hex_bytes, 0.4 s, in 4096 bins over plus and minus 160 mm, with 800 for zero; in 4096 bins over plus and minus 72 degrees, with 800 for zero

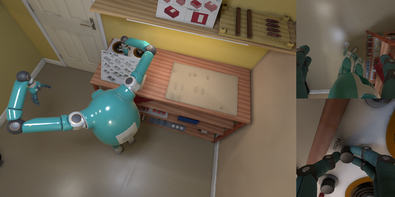R -174 1353 1177, -1 100 3, -20 -3 98, 16, tips 0 -17 145, 12 16 145, -12 17 146. L -729 1125 603, 0 100 0, 37 0 93, 126, tips 0 75 145, 12 -74 147, -12 -74 147. Base. Camera 2313, 3 89 46, 100 -3 0

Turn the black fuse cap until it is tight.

7F28167E8800800800FD7800800800800800800800800800800800800800800800000800800800800800800800800800800800800
